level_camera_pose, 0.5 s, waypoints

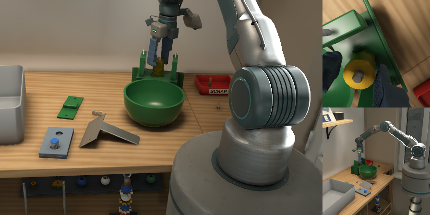R 63 587 1358, 0 100 0, 72 0 70, 49. Base. Camera 741, 5 50 86, 100 -9 0
R516647589500600500572500570049 B500500500

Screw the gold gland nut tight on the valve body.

R511647591499600501477499597049
